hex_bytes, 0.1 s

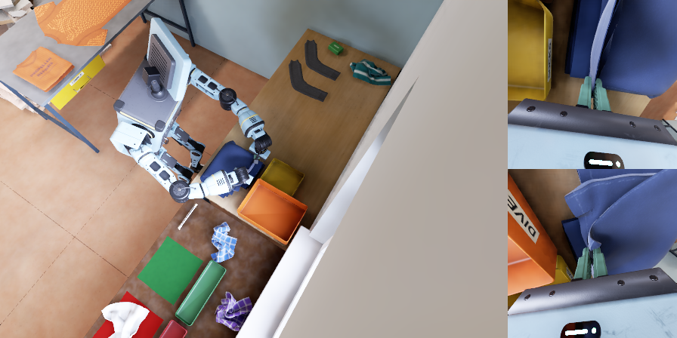R -109 1642 650, -1 94 33, -86 -17 47, 6. L -34 1643 768, -19 98 3, -84 -18 52, 6. Base. Camera 1725, -3 92 39, 100 3 0

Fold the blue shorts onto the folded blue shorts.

81B7EB8248427F87FBF2A7F87DF82384880E7FBF5A800800800
